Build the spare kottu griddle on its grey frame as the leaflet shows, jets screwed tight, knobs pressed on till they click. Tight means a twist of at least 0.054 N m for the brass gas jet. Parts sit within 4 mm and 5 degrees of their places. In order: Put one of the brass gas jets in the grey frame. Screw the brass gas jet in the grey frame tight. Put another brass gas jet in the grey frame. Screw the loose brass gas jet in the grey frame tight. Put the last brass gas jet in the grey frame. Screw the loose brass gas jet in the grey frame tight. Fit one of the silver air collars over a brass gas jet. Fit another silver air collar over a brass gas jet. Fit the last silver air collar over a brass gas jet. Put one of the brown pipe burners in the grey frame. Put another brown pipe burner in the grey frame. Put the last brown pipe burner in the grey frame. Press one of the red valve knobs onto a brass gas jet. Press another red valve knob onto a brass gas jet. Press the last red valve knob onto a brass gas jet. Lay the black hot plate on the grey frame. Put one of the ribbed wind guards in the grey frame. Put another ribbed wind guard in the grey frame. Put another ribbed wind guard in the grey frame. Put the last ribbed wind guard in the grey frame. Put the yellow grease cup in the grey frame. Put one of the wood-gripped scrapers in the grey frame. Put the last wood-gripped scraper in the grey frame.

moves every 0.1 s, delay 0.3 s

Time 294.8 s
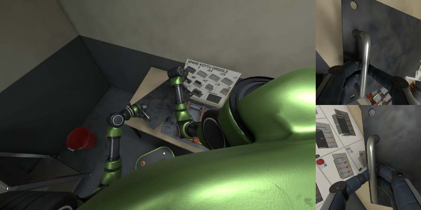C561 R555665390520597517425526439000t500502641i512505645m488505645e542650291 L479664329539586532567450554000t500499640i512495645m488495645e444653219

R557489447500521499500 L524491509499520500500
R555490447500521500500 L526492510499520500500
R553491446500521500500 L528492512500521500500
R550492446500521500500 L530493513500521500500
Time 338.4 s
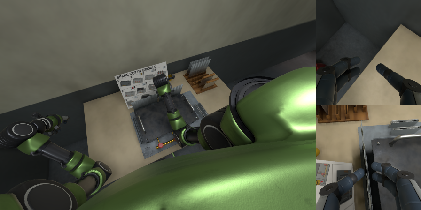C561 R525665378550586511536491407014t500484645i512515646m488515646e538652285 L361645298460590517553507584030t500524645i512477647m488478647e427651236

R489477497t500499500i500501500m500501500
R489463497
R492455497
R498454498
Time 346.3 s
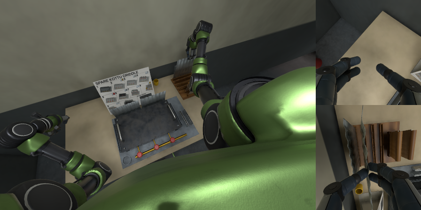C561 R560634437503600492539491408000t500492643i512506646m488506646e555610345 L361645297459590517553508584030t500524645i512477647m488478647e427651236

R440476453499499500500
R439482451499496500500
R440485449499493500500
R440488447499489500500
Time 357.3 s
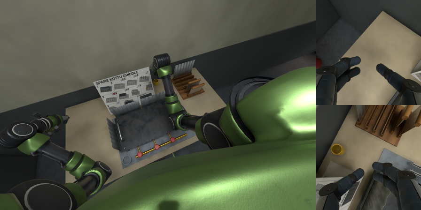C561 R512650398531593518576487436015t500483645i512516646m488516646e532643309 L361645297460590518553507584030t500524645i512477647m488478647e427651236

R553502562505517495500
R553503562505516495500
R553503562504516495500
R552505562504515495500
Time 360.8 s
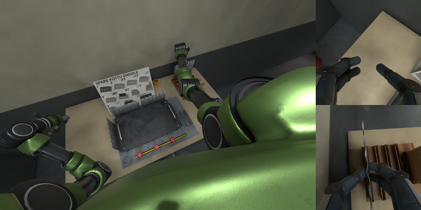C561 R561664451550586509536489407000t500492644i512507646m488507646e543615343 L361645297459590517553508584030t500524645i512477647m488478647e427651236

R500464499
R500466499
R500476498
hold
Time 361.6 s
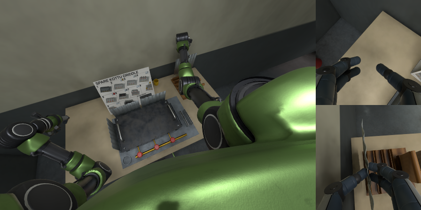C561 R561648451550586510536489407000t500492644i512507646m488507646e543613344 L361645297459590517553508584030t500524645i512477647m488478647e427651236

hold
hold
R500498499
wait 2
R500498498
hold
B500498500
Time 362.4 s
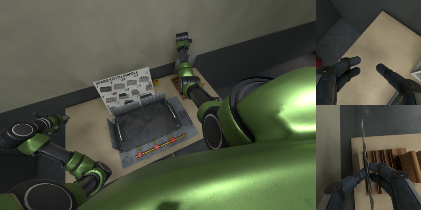C561 R561648452550586510536489407000t500492644i512507646m488507646e543613344 L361645297459590517553508584030t500524645i512477647m488478647e427651236

Rt500525485m500477488 B500492500
B500482500
B500472500
B500463500
B500455499
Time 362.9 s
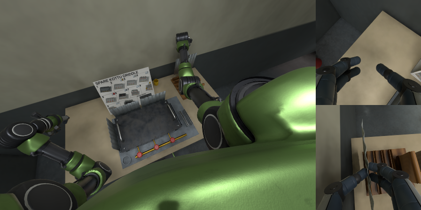C561 R561647452550586510536489407000t500492644i512507646m488507646e546613345 L362645297460590518553507584030t500524645i512477647m488478647e430651237

B500447499
B499441499
B499437500
B500434500
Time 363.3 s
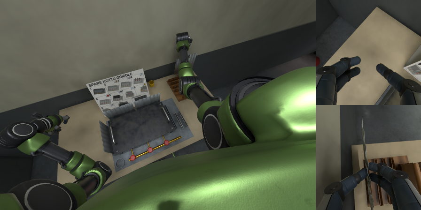C561 R561648452550586510536489407000t500492644i512507646m488506646e547613346 L362645297460590518553507584030t500524645i512477647m488478647e431651237

B500431499
B500430499
B500431499
B500433500
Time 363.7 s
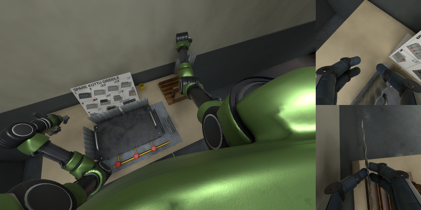C561 R561648452550586510536489407000t500492644i512507646m488506646e547613346 L361645297460590518553507584030t500524645i512477647m488478647e431651237

B499437499
B499442499
B500449499
B500456500
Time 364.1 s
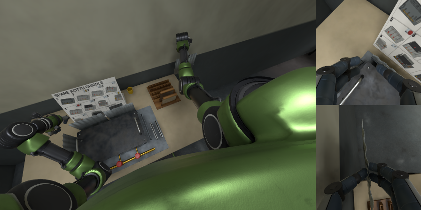C561 R561648451550586509536489407000t500492644i512507646m488506646e546613345 L361644297459590517553508584030t500524645i512477647m488478647e429651236

B500464500
Rt500524486m500477487 B500472500
B500482500
B500492500
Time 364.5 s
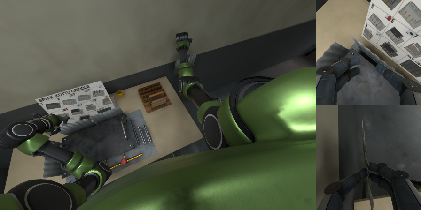C561 R560648451550586509536489407000t500492644i512507646m488506646e543613344 L361644297459590517553508584030t500524645i512477647m488478647e427651236

hold
hold
hold
hold
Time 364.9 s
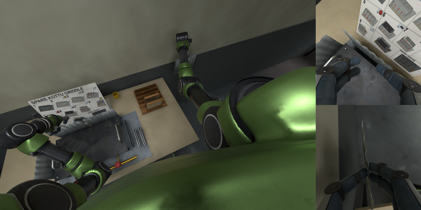C561 R560648451550586509536489407000t500492644i512507646m488506646e542613344 L360644297459590517553508584030t500524645i512477647m488478647e426651235

hold
hold
hold
hold
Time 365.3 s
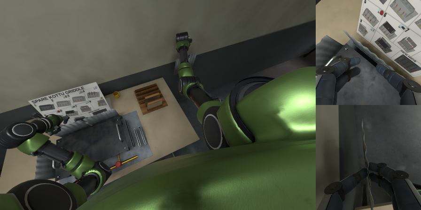C561 R561648452550586510536489407000t500492644i512507646m488506646e544613344 L361645297460590518553507584030t500524645i512477647m488478647e428651236

hold
R494486492500497500500
R487475484500493500500
R473466469501489500500
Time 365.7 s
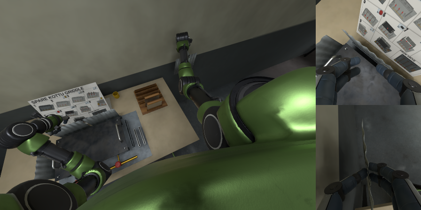C561 R561648451550586510536489407000t500492644i512507646m488506646e543613344 L361645297459590517553508584030t500524645i512477647m488478647e427651236

R461467455500487500500
R452471444500485500500
R449475439500484500500
R448480438500483500500t500524487i500479488m500476486
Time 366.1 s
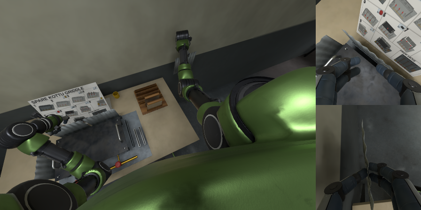C561 R555640446549586514544490411000t500492644i512507646m488506646e541620338 L361645297459590517553508584030t500524645i512477647m488478647e427651235

R448483437499482500500
R448486437499482500500
R448488436499482501500
R448489436499481501500
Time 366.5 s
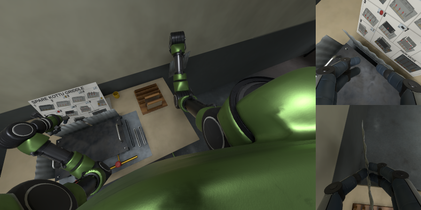C561 R538632426545586525560491420000t500492644i512507646m488506646e536632326 L361645297460590517553508584030t500524645i512477647m488478647e427651236

R448490435499481501500
R448492435499480500500
R449494435499480500500
R449495435499479500500
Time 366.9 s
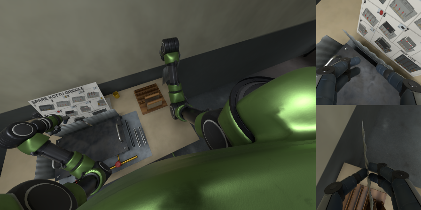C561 R521628405538586534576491436000t500492644i512507646m488506646e531639314 L361645297459590517553508584030t500524645i512477647m488478647e427651236

R450496435499479501500
R450497435499479501500
R450499434500480501500
R450500434500480501500
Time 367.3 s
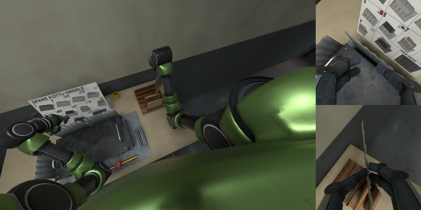C561 R503626384530586542589491456000t500492644i512507646m488506646e527644303 L361645297460590517553508584030t500524645i512477647m488478647e427651236

R451502434499480501500
R451503434499480501500
R452505434499480501500
R452508434499480501500
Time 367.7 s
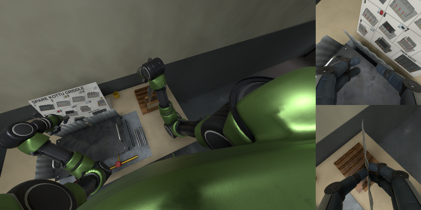C561 R486626362518586548597492478000t500492644i512507646m488506646e524647292 L361645297460590517553508584030t500524645i512477647m488478647e427651236

R453510434499481501500
R454514433499482501500
R455516433499482501500
R458522434499483501500
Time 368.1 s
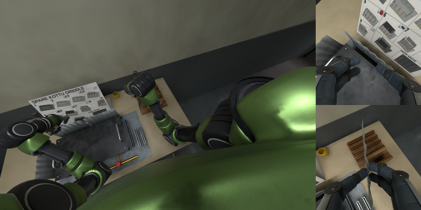C561 R469628341506586551600492501000t500492644i512507646m488506646e524649283 L361645298460590517553508584030t500524645i512477647m488478647e427651236

R460527435499483501500
R467537440499484501500
R475544447499486501500
R487547462499490501500
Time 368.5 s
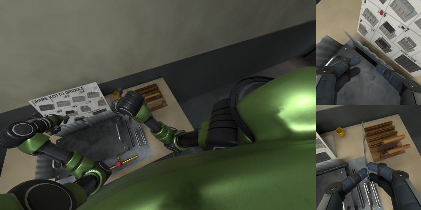C561 R453634319495586551597493521000t500492644i512507646m488506646e526651274 L361645298460590517553507584030t500524645i512477647m488478647e427651237

R497543477
R502529489
R502515495
R501504498
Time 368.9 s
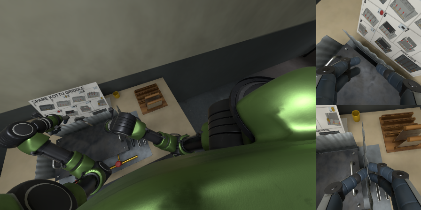C561 R445648302488586549593493535000t500492644i512507646m488506646e536653270 L361645298460590518553507584030t500524645i512477647m488478647e427651237

hold
hold
hold
hold
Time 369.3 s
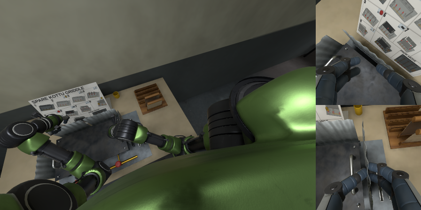C561 R445653301487586549593494536000t500492644i512507646m488506646e539653269 L361645298460590517553507584030t500524645i512477647m488478647e427651237

R502500500
R503500500
hold
hold
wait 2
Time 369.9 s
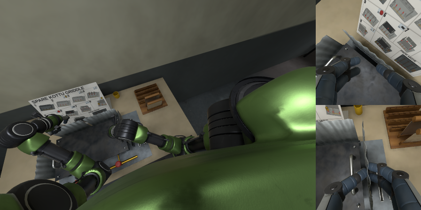C561 R446654301487586548593494536000t500492644i512507646m488506646e540653269 L361645298460590518553507584030t500524645i512477647m488478647e427651237

R501500500501500498500
R501502501502501496500
R501504501
R501505500
R501505500t500523487m500475485
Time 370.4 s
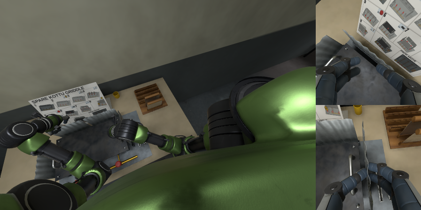C561 R446654301488586549593492536000t500492644i512507646m488506646e539653269 L361645298460590518553507584030t500524645i512477647m488478647e427651237

R501506499
R501506499
R502507499
R502507499
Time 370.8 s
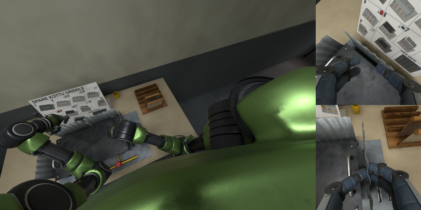C561 R446656301490586550593490535000t500492644i512506646m488506646e539653269 L361645298460590518553507584030t500524645i512477647m488478647e427651237

R501507500
R501506500
R501506500
R501506499
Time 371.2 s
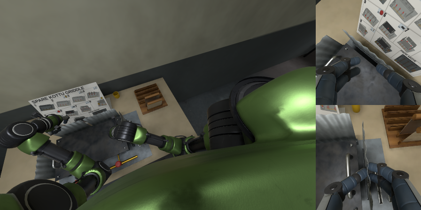C561 R446659301490586550593490535000t500492644i512506646m488506646e541653269 L361645298460590518553507584030t500524645i512477647m488478647e427651237

R501506499
R502506499
R502507499
R502507500
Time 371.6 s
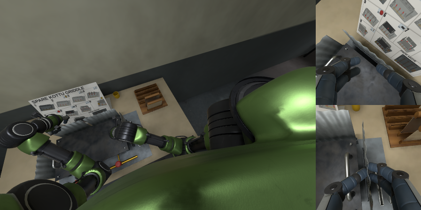C561 R445661301490586550593490535000t500492644i512506646m488506646e542653268 L361645298460590518553507584030t500524645i512477647m488478647e427651237

R501507500
R501506500
R501506499
hold
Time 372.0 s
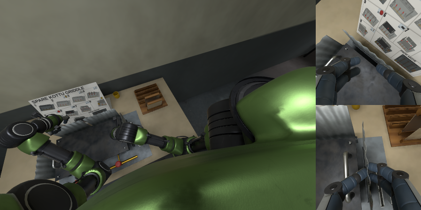C561 R446664301490586550593490535000t500492644i512506646m488506646e544653268 L361645298460590518553507584030t500524645i512477647m488478647e427651237

hold
R501499499
hold
hold
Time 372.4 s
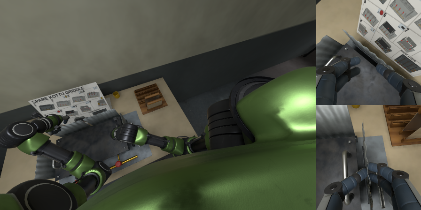C561 R446665301490586550593490535000t500492644i512506646m488506646e544653268 L361645298460590518553507584030t500524645i512477647m488478647e427651237

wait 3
R502500500500500500500t500518492i500484492m500481490
Rt500506498i500494498m500493497
Rt500499500i500501500m500501500
Rt500498500i500502500m500502500
R501500500t500497500i500503500m500503500
Rt500496500i500504500m500504500
Rt500494500i500506500m500507500
Rt500496500
